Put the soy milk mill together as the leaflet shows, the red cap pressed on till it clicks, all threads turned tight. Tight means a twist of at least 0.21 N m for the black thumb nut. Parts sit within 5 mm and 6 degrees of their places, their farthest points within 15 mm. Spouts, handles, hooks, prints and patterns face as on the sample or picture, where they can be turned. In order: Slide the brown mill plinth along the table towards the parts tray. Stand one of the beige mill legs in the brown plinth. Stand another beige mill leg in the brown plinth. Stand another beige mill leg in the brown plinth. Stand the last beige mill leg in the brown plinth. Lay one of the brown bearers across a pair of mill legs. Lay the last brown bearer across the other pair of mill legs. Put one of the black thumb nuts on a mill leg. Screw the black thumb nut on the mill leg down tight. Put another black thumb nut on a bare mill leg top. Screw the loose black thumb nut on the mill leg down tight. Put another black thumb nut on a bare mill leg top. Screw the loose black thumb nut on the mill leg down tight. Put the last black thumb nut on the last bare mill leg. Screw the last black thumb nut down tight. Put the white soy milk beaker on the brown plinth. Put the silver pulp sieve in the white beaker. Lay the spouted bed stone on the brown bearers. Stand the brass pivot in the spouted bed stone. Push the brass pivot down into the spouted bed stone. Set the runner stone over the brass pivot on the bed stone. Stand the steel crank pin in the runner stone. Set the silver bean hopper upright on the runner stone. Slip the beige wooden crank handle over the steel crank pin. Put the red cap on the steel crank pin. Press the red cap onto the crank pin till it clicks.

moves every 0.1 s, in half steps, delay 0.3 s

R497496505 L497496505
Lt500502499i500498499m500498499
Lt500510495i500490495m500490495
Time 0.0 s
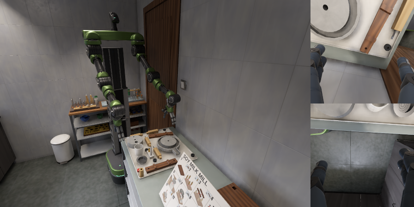C521 R432650484500600500552500414126t500425646i512574647m488574647e401564540 L533652546500600500448500585126t500575645i512426647m488426647e499563599

Lt500520488i500480489m500480489
Lt500524483i500475484m500475484
Lt500519486i500480486m500480486
Lt500511491
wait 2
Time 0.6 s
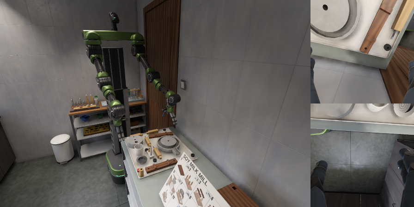C521 R432650484500600500552500414126t500425646i512574647m488574647e401564540 L533652546500600500448500585126t500598631i512403633m488403633e499563599

hold
Rt500498499i500503499m500503499
Rt500490495i500510495m500510495
Rt500480488i500520488m500520488
Rt500476483i500524484m500524484
Rt500480486i500520486m500520486
hold
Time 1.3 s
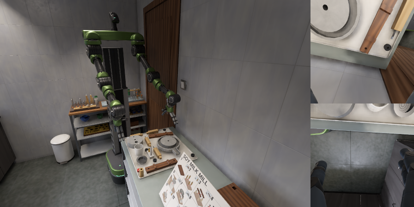C521 R432650484500600500552500414126t500420643i512579645m488579645e401564540 L533652546500600500448500585126t500603627i512398629m488398629e499563599

Rt500495496
hold
Ri500501499m500501499
L497494498497500498500
L496490488493502496500
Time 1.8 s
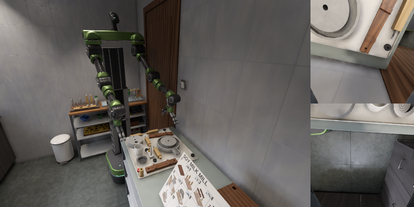C521 R432650484500600500552500414126t500397627i512602629m488602629e401564540 L533652546500600500448500585126t500603627i512398629m488398629e499563599

L493478470486504491500
L491464451478508486500
L484448435470510481500
L478438427463512479500
L469426426462512478500
L464420430459512479500
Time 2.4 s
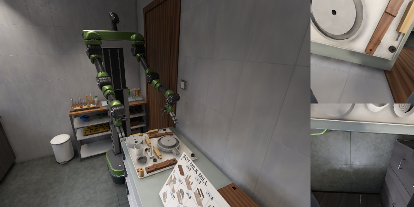C521 R432650484500600500552500414126t500397627i512601629m488601629e401564540 L533649540505599491451510586126t500603627i512398629m488398629e493569602

L459414438459512479500
L453412447459512479500
L447408457458514480500
L440406467458514480500
L437404479457514482500
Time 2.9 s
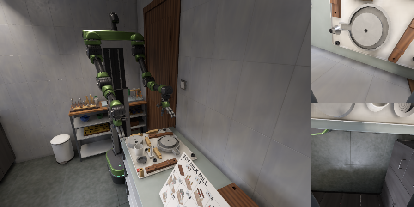C521 R432650484500600500552500414126t500397627i512601629m488601629e401564540 L526632524519591462463542583126t500603627i512398629m488398629e483579609

L433402491457512482500
L430402503456512484500
L426400512456512484500
L425400526456512487500
L422400538456514487500
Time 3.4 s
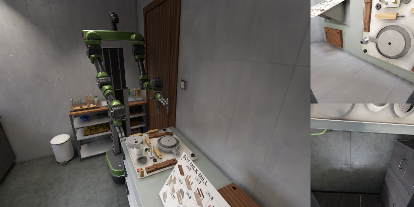C521 R432650484500600500552500414126t500397627i512601629m488601629e401564540 L512609517526569432479572566126t500603627i512398629m488398629e473588620

L426406546458512488500
L433414550463512488500
L448432545469508492500
L463450536480506494500
L479470522488504497500
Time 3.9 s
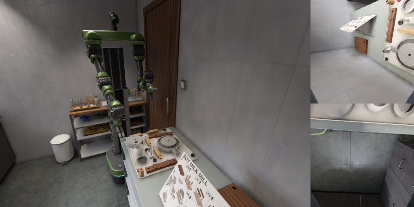C521 R432650484500600500552500414126t500397627i512601629m488601629e401563540 L497590523525544414491590544126t500603627i512398629m488398629e465595636

L488484511
hold
hold
hold
hold
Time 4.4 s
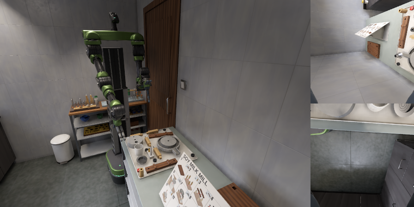C521 R432650484500600500552500414126t500397627i512601629m488601629e401563540 L491581528522533408496594533126t500603627i512398629m488398629e463596642

hold
hold
L500498504
hold
L500498504
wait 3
B499498503
B499494508
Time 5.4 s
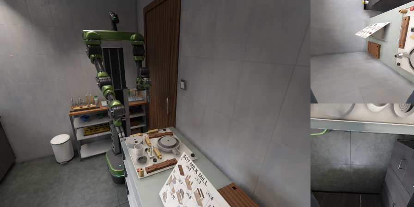C521 R432650484500600500552500414126t500397627i512601629m488601629e401563540 L491581528522533408496594533126t500603627i512398629m488398629e463596642

R498498503 B498489513
B497484518
B496480524
B495475529
B495471534
B494467539
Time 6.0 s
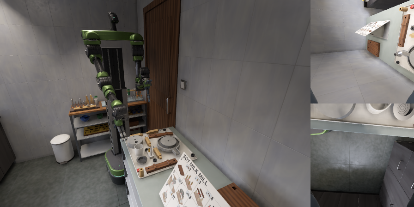C521 R435650484500600500555500417126t500397627i512601629m488601629e401563538 L492581531526533409495594532126t500603627i512398629m488398629e457596643

B494464544
B493460549
B493456553
B492452557
B492448561
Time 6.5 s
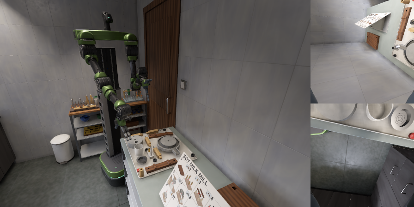C521 R442650484500600500567500426126t500397627i512601629m488601629e401563532 L491581538540533414490594531126t500603627i512398629m488398629e441596645

B491445565
B491442569
B491440572
B491437576
B491435578
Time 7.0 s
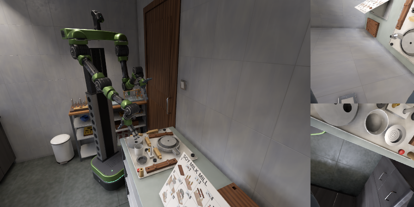C521 R452650485500600500581500441126t500397627i512601629m488601629e402563523 L489581548556533424484594529126t500603627i512398629m488398629e417596642

B491433581
B490431582
B490429585
B490427586
B490426588
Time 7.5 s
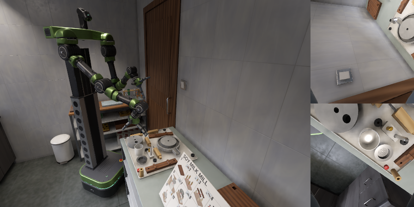C521 R465650490500600500594500465126t500397627i512601629m488601629e407563513 L484581561575533442477594523126t500603627i512398629m488398629e388596631

B490426588
B490426589
B491425589
B490425589
B490426589
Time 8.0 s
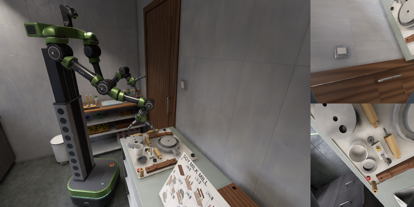C521 R477649499500600500600500495126t500397627i512601629m488601629e415563503 L473581573589533467471594515126t500603627i512398629m488398629e360596610

B490427588
B490427587
B490428585
B490430584
B491432582
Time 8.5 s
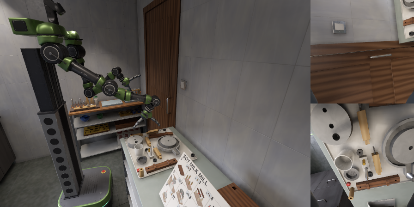C521 R487649514500600500595500530126t500397627i512601629m488601629e426563497 L458581582595533500467594504126t500603627i512398629m488398629e341596582

B491433580
B491435577
B491438574
B491441570
B491444567
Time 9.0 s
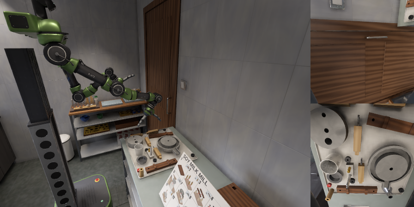C521 R490650527500600500584500554126t500397627i512601629m488601629e437563494 L445581585591533524467594495126t500603627i512398629m488398629e331596551

B491447563
B492451560
B493454555
B493457551
B493461547
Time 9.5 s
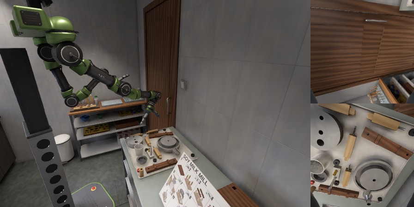C521 R491650539500600500569500572126t500397627i512601629m488601629e447563495 L433581584583533546469594488126t500603627i512398629m488398629e330596525

B494465542
B495469537
B495473532
B495478527
B496483521
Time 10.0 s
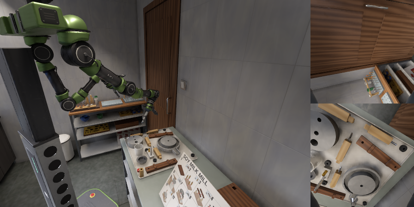C521 R489650547500600500556500583126t500397627i512601629m488601629e453563496 L425581582574533559472594483126t500603627i512398629m488398629e333596507

B498487516
B499491511
hold
hold
hold
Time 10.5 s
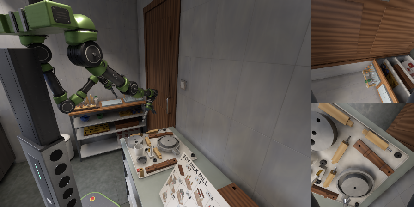C521 R488650551500600500549500587126t500397627i512601629m488601629e456563497 L421581580569533565473594481126t500603627i512398629m488398629e335596500

hold
hold
hold
hold
hold
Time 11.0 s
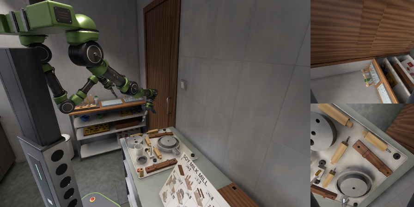C521 R488650552500600500548500588126t500397627i512601629m488601629e456563497 L420581581568533565474594480126t500603627i512398629m488398629e335596499

hold
hold
hold
E490499
E466497
E433494
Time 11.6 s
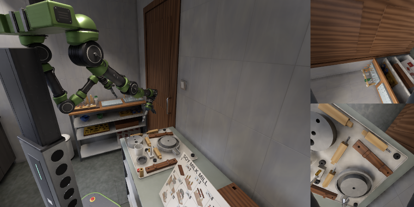C521 R488650552500600500548500588126t500397627i512601629m488601629e456563497 L420581581568533565474594480126t500603627i512398629m488398629e335596499

E399490
E371487
E353485
E348485
E356486
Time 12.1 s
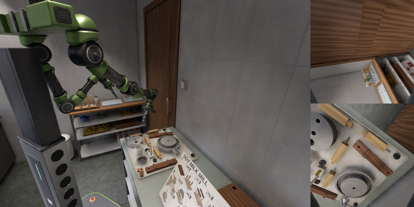C521 R488650552500600500548500588126t500397627i512601629m488601629e456563497 L420581581568533565474594480126t500603627i512398629m488398629e335596499

E376488
E407491
hold
hold
hold
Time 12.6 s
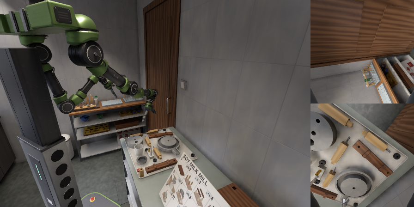C521 R488650552500600500548500588126t500397627i512601629m488601629e456563497 L420581581568533565474594480126t500603627i512398629m488398629e335596499

hold
hold
hold
hold
R514494493502498500500t500506504i500494504m500494504
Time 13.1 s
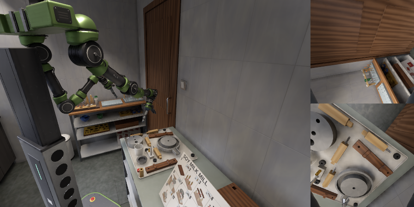C521 R488650552500600500548500588126t500397627i512601629m488601629e456563497 L420581581568533565474594480126t500603627i512398629m488398629e335596499

R533490490506496498500t500513509i500487508m500487508
R565482482510492495500i500487508m500487508
R587476475514488495500t500511508i500488508m500488508
R608468464516484493500t500509506i500489507m500489507
R618466455516482493500t500514509i500488508m500488508
R621462449514480491500t500514508i500488507m500488507
R621462441511480489500t500513506i500489505m500489505
